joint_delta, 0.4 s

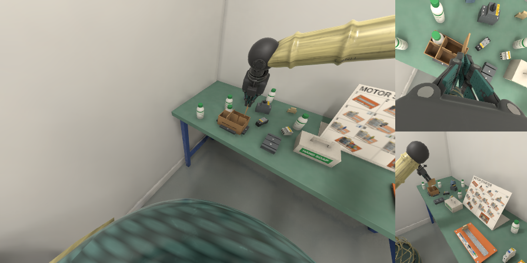R joints 132 30 62 116 97 70 88, 693 -32 213, 39 -6 -92, -14 -99 0, 2. Torso joints 467. Base. Camera 126 25 556, 65 22 -73, 33 -95 0

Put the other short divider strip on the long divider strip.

R479427487454501514626498 B500500500
